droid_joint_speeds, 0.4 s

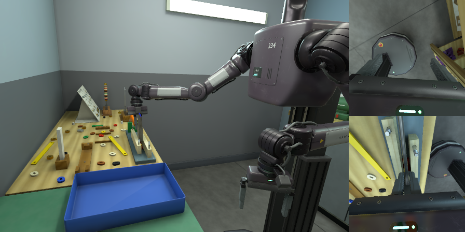R joints 46 11 28 44 -1 -101 54, 602 -392 893, -8 28 -96, -98 -18 3, 12. L joints -48 -3 2 136 8 -88 58, 223 239 850, 0 0 -100, 93 -36 0, 110. Torso joints 809. Base. Camera 577 687 1252, -16 -95 -26, -99 15 5

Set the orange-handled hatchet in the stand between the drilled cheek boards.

[0.01, 0.01, 0.00, -0.09, 0.00, 0.08, -0.01, 1.00, 0.00, 0.00, 0.00, 0.00, 0.00, 0.00, 0.00, 0.00, 0.000, 0.000, 0.000, 0.000]
